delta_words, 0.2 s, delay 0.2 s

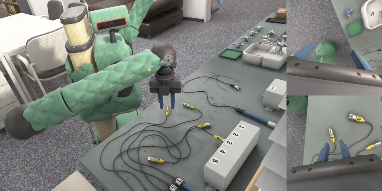R 28 517 652, 0 100 0, 98 0 -21, 32. L 355 292 1230, 0 100 0, 9 0 -100, 110. Camera 1367, -7 58 81, 99 13 0

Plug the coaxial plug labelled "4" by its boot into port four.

R left 2 down 1 away 2 ccw 2 L right 0 tipaway 0
